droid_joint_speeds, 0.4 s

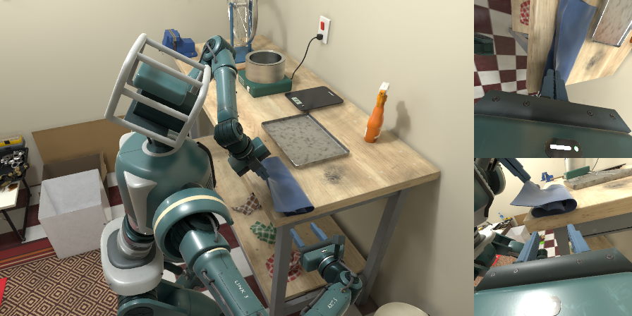R joints 62 81 -85 109 -7 60 -110, 365 -201 862, 0 100 -9, 100 0 0, 55. L joints 136 5 -96 123 -80 78 26, 310 -35 959, 52 0 -85, 85 0 52, 2. Torso joints 245. Base. Camera -39 -773 1647, 27 75 -61, 94 -34 -1

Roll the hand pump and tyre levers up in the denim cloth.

[0.18, 0.02, 0.09, 0.06, -0.18, -0.05, 0.37, 0.50, 0.03, 0.11, 0.03, -0.21, 0.09, 0.08, -0.32, 0.97, 0.000, 0.000, 0.000, 0.000]
